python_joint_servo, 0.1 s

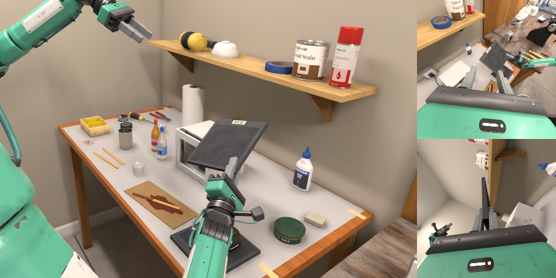R joints 23 21 -52 84 -134 -32 48, 656 -19 258, 74 53 42, 56 -14 -82, 11. L joints 38 64 -10 113 -82 70 -23, 580 334 541, 54 -65 -54, -81 -58 -10, 48. Torso joints 813. Camera 134 -557 660, 57 71 -41, 79 -61 5
right.servo_j([0.400, 0.363, -0.901, 1.466, -2.347, -0.559, 0.831])
right.gripper.move(0.011)
left.servo_j([0.661, 1.116, -0.175, 1.976, -1.435, 1.227, -0.407])
left.gripper.move(0.048)
torso.move(0.813)

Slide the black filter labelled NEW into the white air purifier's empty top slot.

right.servo_j([0.483, 0.371, -0.982, 1.413, -2.441, -0.668, 0.863])
right.gripper.move(0.000)
left.servo_j([0.833, 1.036, -0.298, 1.881, -1.421, 1.374, -0.486])
left.gripper.move(0.044)
